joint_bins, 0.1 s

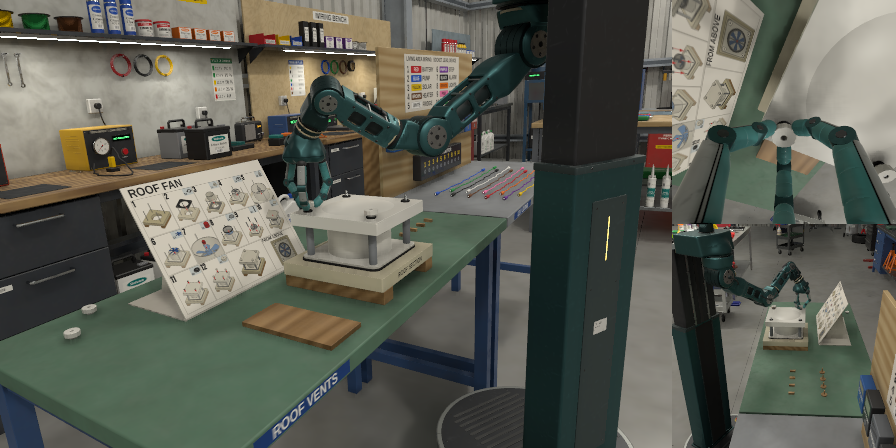R joints -87 51 70 -34 -97 -129, 174 561 994, -1 2 -100, -91 -41 0, 22, tips 0 -19 151, 17 10 151, -17 10 151. Torso joints 676. Base. Camera -839 1012 1233, 86 -44 -26, -47 -88 -6

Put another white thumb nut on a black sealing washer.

127 139 103 120 114 166 13 128 128 128 128 128 128 128 128 128 128 128 128 128
